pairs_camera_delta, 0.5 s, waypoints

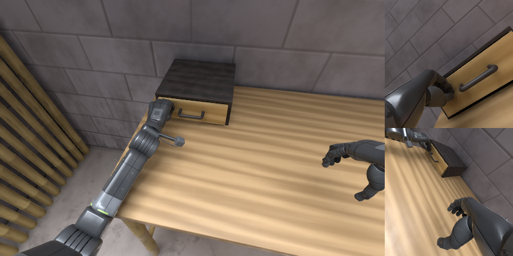R 348 115 428, 1 69 72, -29 -69 66, 73, tips 15 3 124, 21 90 125, 4 91 125, -12 91 122, -27 91 109. L -85 -69 736, 16 -9 98, -12 99 11, 0, tips 15 -44 124, 21 -54 125, 4 -49 125, -12 -51 122, -28 -53 109. Base. Head 11 43. Camera 556, -1 -69 -73

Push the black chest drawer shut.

R: position x=-1 y=+0 z=+0 rotation rx=-0.2 ry=-0.1 rz=-0.5 grip=+1 thumb thumb_x=+0 thumb_y=+1 thumb_z=+0 index index_x=+0 index_y=+1 index_z=+0 middle middle_x=+0 middle_y=+0 middle_z=+0 ring ring_x=+0 ring_y=+1 ring_z=+0 little little_x=+0 little_y=+2 little_z=+0 | L: position x=+1 y=-6 z=+4 grip=+1 thumb thumb_x=+0 thumb_y=-3 thumb_z=-2 index index_x=+0 index_y=+2 index_z=+0 middle middle_x=-1 middle_y=+0 middle_z=+0 ring ring_x=+0 ring_y=-1 ring_z=+0 little little_x=+0 little_y=-1 little_z=+0 | base forward=+0 left=+0 turn_left=+0.0 | head pan=-0.2 tilt=+0.0
